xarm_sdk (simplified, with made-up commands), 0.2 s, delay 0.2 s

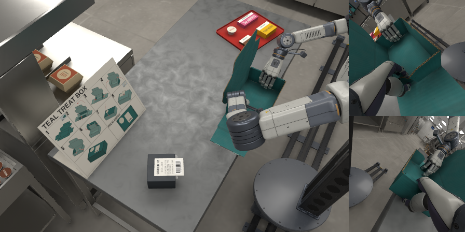R 364 -156 854, 1 11 -99, -5 99 11, 4, tips 17 45 122, 21 64 123, 4 65 123, -13 65 122, -28 69 109. L 409 112 863, 1 11 -99, -3 99 11, 24, tips 15 -44 122, 21 -58 121, 2 -108 124, -12 -102 122, -28 -82 109. Base. Camera 229 964 2010, 31 -50 -81, -85 -53 0
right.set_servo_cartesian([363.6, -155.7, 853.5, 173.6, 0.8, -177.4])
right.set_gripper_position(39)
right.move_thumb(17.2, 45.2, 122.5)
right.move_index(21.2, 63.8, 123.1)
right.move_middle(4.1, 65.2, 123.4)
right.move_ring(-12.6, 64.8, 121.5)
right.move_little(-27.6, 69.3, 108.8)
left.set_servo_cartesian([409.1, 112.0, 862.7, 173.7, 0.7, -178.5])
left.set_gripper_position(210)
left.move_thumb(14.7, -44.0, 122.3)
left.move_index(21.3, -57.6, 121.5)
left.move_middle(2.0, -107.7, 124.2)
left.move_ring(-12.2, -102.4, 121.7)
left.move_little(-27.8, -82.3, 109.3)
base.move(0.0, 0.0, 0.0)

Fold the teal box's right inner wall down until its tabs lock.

right.set_servo_cartesian([361.7, -151.5, 854.3, 179.2, 0.2, -179.2])
right.set_gripper_position(62)
right.move_thumb(17.1, 42.8, 122.5)
right.move_index(21.3, 66.1, 123.1)
right.move_middle(4.1, 67.4, 123.6)
right.move_ring(-11.8, 67.0, 121.6)
right.move_little(-27.6, 71.7, 108.8)
left.set_servo_cartesian([408.5, 113.3, 854.6, 172.1, -0.1, -178.7])
left.set_gripper_position(75)
left.move_thumb(16.2, -53.8, 118.3)
left.move_index(20.9, -50.4, 118.6)
left.move_middle(2.1, -107.4, 125.2)
left.move_little(-27.8, -82.8, 108.9)
